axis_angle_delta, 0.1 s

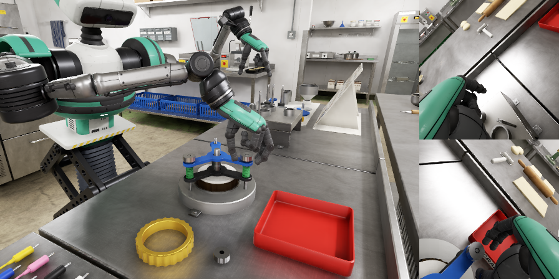R 656 -17 127, 0 0 -100, 90 45 0, 36, tips 14 20 125, 24 72 125, 6 71 126, -10 41 59, -22 41 53. L 469 376 266, 0 0 -100, -100 0 0, 72, tips 15 12 123, 15 -105 124, 6 -44 75, -10 -41 66, -21 -39 60. Base. Camera 905 -506 369, -55 76 -35, 81 58 0

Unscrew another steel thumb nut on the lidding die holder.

right position: -1.4 -1.5 0.0; rotation: 0.00 0.00 -1.00 6.0; gripper: 3.8; thumb: 0.1 -0.1 0.0; index: -0.1 0.1 0.0; middle: 0.0 0.2 0.0; ring: 0.0 -0.1 0.4; little: 0.1 -0.2 0.5
left position: 0.0 -0.1 0.0; gripper: 7.2; thumb: 0.0 0.0 0.0; index: 0.0 0.0 0.1; middle: 0.0 0.0 0.0; ring: 0.0 0.0 0.0; little: 0.0 0.0 0.0
